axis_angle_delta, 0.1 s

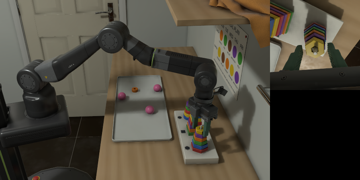R 641 -450 926, 0 0 -100, 22 -97 0, 50. Base. Camera 154 -1232 1619, 25 83 -50, 95 -30 -3

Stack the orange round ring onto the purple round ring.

position: 0.0 0.0 0.6; rotation: -0.76 -0.64 -0.08 0.1
base: 0.0 0.0 0.0
